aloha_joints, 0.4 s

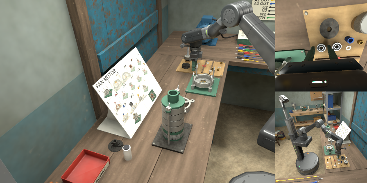R joints 14 70 44 0 66 -36, 721 -233 28, 0 0 -100, 38 -93 0, 44. Torso joints 470. Base. Camera 17 884 726, 63 -54 -56, -69 -72 -9
[0.246, 1.222, 0.765, 0.000, 1.155, -0.632, 0.40, 0.470, 0.000, 0.000, 0.000]

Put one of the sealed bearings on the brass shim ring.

[0.246, 1.226, 0.761, 0.001, 1.155, -0.634, 0.03, 0.470, 0.000, 0.000, 0.000]
